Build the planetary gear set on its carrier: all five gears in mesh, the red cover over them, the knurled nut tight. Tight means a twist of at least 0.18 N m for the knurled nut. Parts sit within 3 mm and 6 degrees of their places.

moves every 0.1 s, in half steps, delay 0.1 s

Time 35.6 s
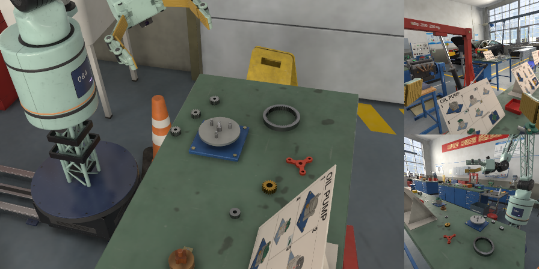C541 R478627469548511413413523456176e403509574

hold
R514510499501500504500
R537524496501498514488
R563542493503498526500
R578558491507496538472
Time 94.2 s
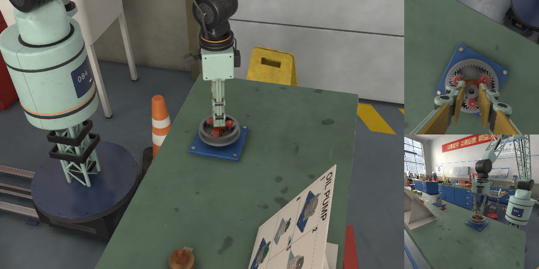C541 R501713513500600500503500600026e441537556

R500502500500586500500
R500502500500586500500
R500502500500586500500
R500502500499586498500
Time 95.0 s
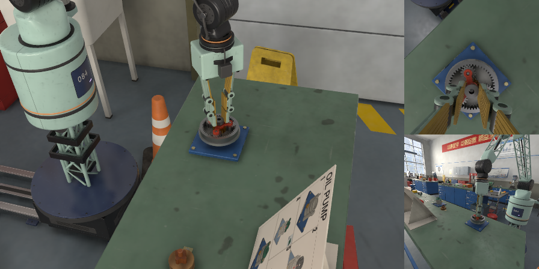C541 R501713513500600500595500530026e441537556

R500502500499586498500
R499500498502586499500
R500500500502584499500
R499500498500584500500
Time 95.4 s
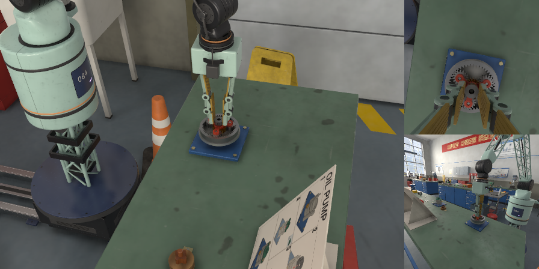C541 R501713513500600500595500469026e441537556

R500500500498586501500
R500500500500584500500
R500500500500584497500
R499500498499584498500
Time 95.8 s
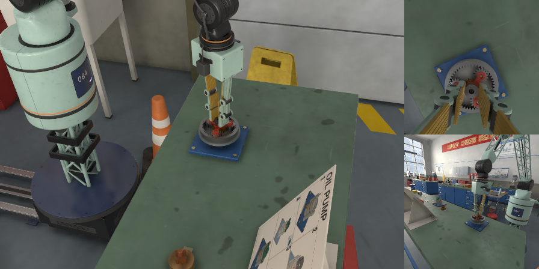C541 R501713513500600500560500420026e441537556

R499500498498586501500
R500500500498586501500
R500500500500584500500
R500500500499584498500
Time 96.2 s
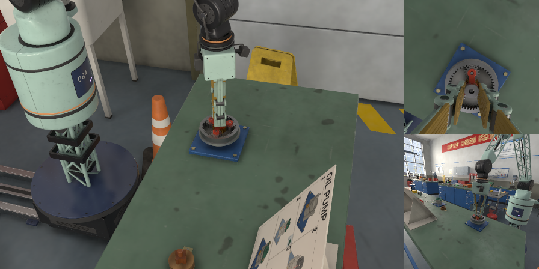C541 R501713513500600500503500400026e441537556

R499500498500564500514
R500500500500504500511
R500500500500446500500
R501500502500418500500
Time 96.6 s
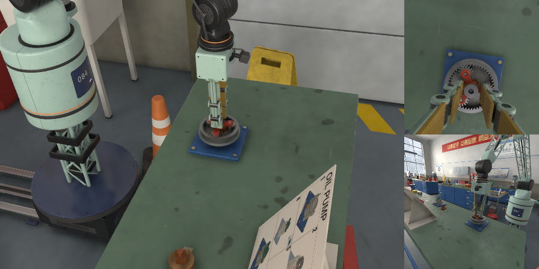C541 R501713512500600500478500402038e441537556

R500500500500414500500
R500500500500414500500
R500500500500414500500
R499500498500416500500
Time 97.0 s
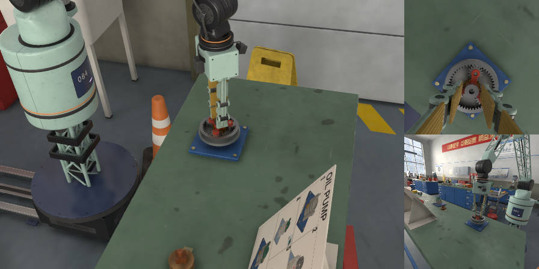C541 R501713513500600500539500408038e441537556

R500500500500416500500
R500500500500416500500
R500500500500416500500
R502500499500416500500
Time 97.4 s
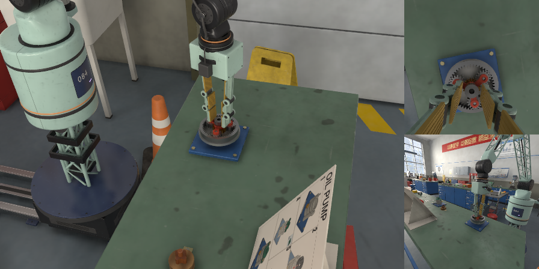C541 R501713513500600500585500447038e441537556

R500500500500416500500
R500500500500416500500
R500500500500416500500
R500500500500416500500
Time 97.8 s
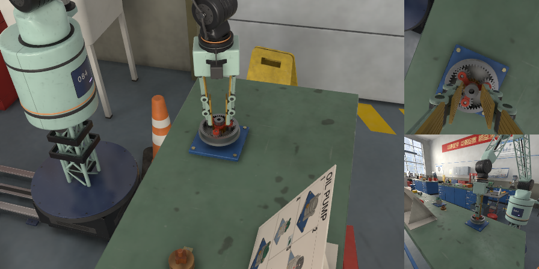C541 R501713513500600500600500505038e441537556

R500500500500416500500
R500500500500416500500
R500500500500416500500
R500500500500416500500
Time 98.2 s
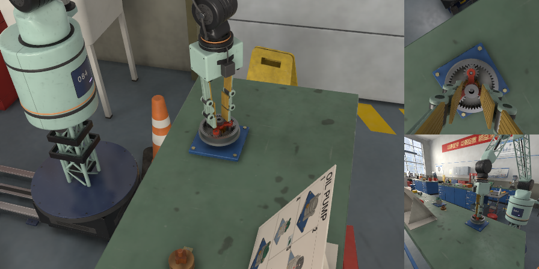C541 R501713513500600500579500562038e441537556

R500500500500416500500
R500500500500416500500
R500500500498416501500
R500500500498416501500
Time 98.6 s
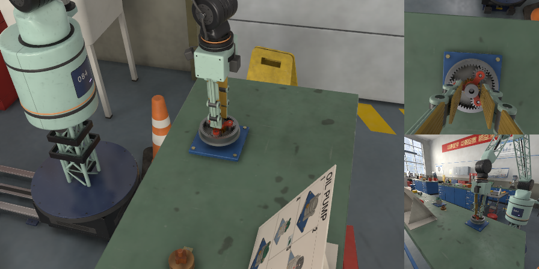C541 R501713513500600500529500596038e441537556

R500500500500416500500
R499500498500416500500
R500500500500416500500
R501500502500416500500
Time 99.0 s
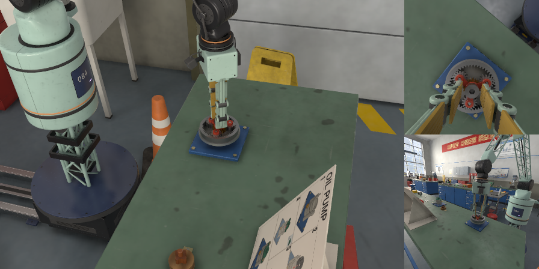C541 R501713512500600500468500595038e441537556

R500500500500418500500
R500500500500416500500
R500500500500416500500
R500500500500416500500
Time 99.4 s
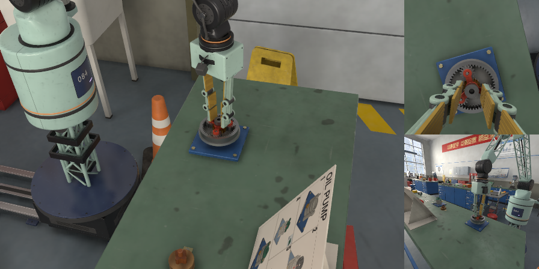C541 R501713513500600500420500560038e441537556

R500500500500416500500
R500500500500416500500
R500500500500416500500
R500500500500416500500
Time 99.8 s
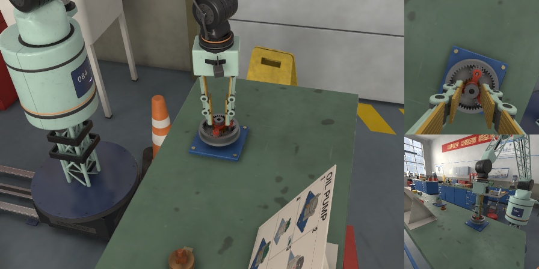C541 R501713513500600500400500503038e441537556

R500500500500416500500
R500500500500416500500
R500500500500428500462
R500500500500456500500
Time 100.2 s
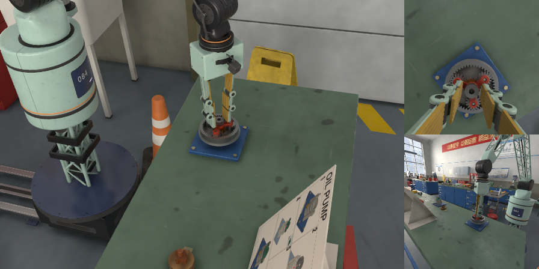C541 R501713513500600500416500446038e441537556

R500500500500480500500
hold
hold
hold
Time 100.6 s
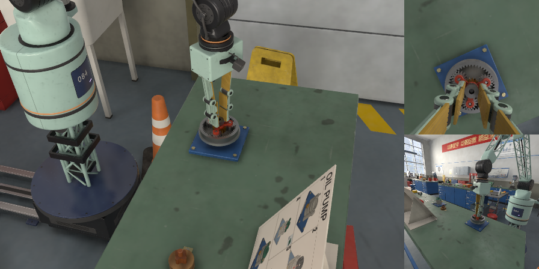C541 R501713513500600500425500434027e441537556

hold
R500500500500534500500
R500500500500568500500
R500500500500584500500
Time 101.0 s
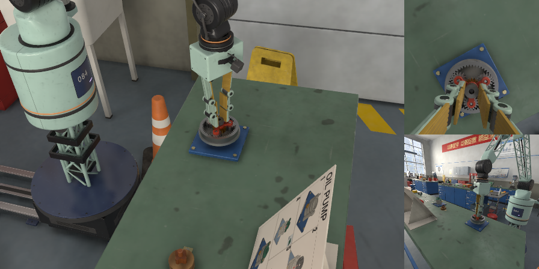C541 R501713513500600500415500447026e441537556

R500500500500584500500
R500500500500584500500
R500500500500586500500
R500500500500586500500
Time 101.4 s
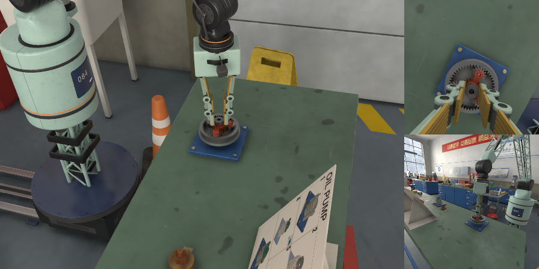C541 R501713513500600500400500506026e441537556

R500500500500584500500
R500500500500584500500
R500500500500586500500
R500500500500584500500
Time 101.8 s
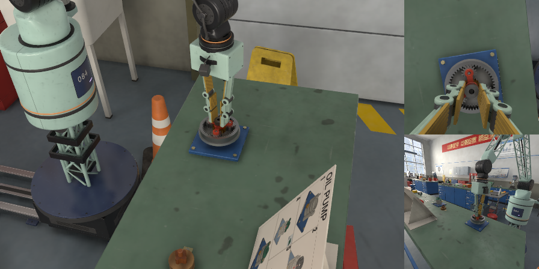C541 R501714513500600500422500562026e441537556

R500500500500584500500
R500500500500584500500
R500500500500586500500
R500500500500586500500
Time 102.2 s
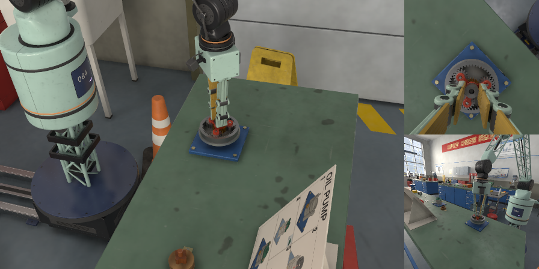C541 R501714513500600500472500596026e441537556

R500500500500586500500
R500500500500584500500
R500500500500584500500
R500500500500586500500
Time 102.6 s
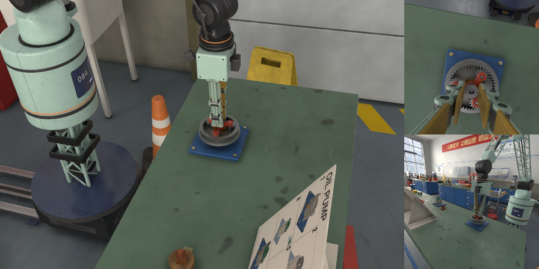C541 R501714513500600500533500594026e441537556

R500500500500584500500
R500500500500584500500
R500500500500586500500
R500500500500586500500
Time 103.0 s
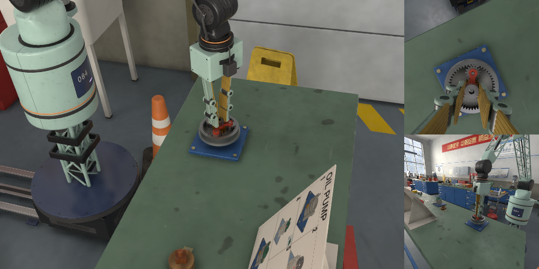C541 R501714513500600500581500558026e441537556

R500500500500584500500
R500500500500584500500
R500500500500586500500
R500500500500586500500
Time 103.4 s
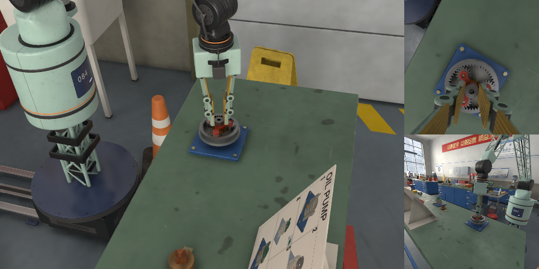C541 R501714513500600500600500500026e441537556

R500500500500584500500
R500500500500584500500
R500500500500584500500
R500500500500586500500
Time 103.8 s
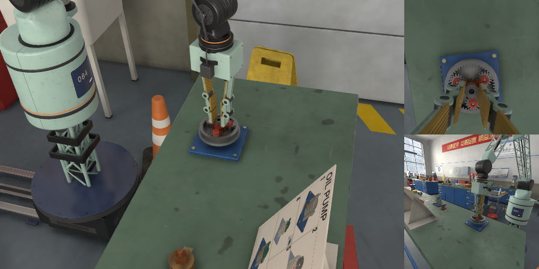C541 R501714513500600500582500442026e441537556

R500500500500586500500
R500500500500584500500
R500500500500584500500
R500500500500584500500
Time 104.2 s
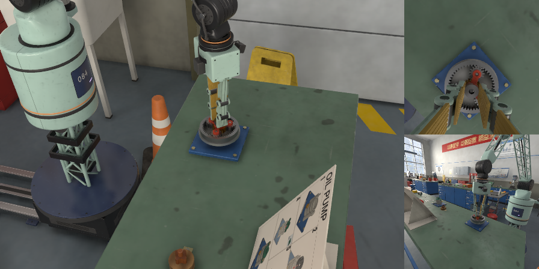C541 R501714513500600500534500406026e441537556

R500500500500584500500
R500500500500584500500
R500500500500566500514
R500500500500504500511
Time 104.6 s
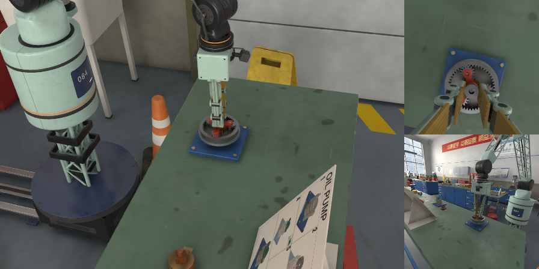C541 R501714513500600500474500403026e441537556

R500500500500446500500
R500500500500418500500
R500500500500414500500
R500500500500414500500
